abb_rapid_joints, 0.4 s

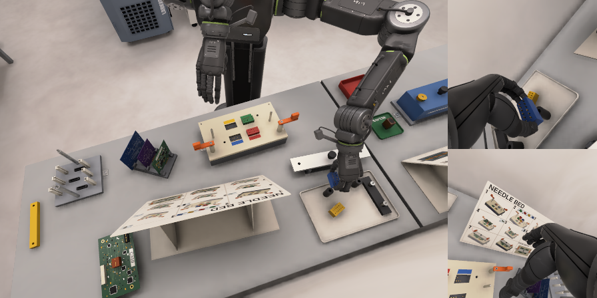R joints 141 11 -113 102 100 -67 86, 472 38 343, 0 0 -100, 100 0 0, 81, tips 13 -10 103, 18 89 104, 3 90 105, -11 90 102, -24 88 86. L joints 105 67 -121 95 60 -49 60, 575 407 108, 1 1 -100, -96 -29 -1, 39, tips 13 -12 105, 20 -64 105, 5 -64 106, -8 -34 49, -18 -33 44. Torso joints 736. Base. Camera 875 169 794, -44 -16 -89, -22 97 -7
T_ROB_R: MoveAbsJ [141.4,11.2,-113.5,102.3,100.3,-67.3,86.2], vmax, fine, tool0;
T_ROB_R: g_MoveTo 80.6;
T_ROB_R: Set_thumb [12.5,-10.3,103.3];
T_ROB_R: Set_index [17.8,89.0,104.3];
T_ROB_R: Set_middle [3.3,89.6,105.3];
T_ROB_R: Set_ring [-10.6,89.9,102.2];
T_ROB_R: Set_little [-23.7,87.8,85.8];
T_ROB_L: MoveAbsJ [105.1,67.1,-120.7,95.4,60.3,-49.0,60.4], vmax, fine, tool0;
T_ROB_L: g_MoveTo 39.1;
T_ROB_L: Set_thumb [12.7,-12.1,104.6];
T_ROB_L: Set_index [19.5,-64.0,105.3];
T_ROB_L: Set_middle [5.4,-63.6,105.6];
T_ROB_L: Set_ring [-8.1,-34.1,49.1];
T_ROB_L: Set_little [-17.8,-33.1,44.1];
Set_torso [736.2];
Set_base [0.0,0.0,0.0];

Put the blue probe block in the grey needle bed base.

T_ROB_R: MoveAbsJ [141.5,11.3,-113.4,102.2,100.5,-67.4,86.0], vmax, fine, tool0;
T_ROB_L: MoveAbsJ [107.1,67.9,-122.0,107.1,61.6,-44.5,50.6], vmax, fine, tool0;
T_ROB_L: g_MoveTo 24.1;
T_ROB_L: Set_thumb [13.4,-29.9,101.7];
T_ROB_L: Set_index [18.9,-56.3,104.2];
T_ROB_L: Set_middle [5.1,-53.9,103.2];
T_ROB_L: Set_ring [-8.1,-34.9,47.7];
T_ROB_L: Set_little [-17.7,-33.9,43.5];
Set_torso [734.8];
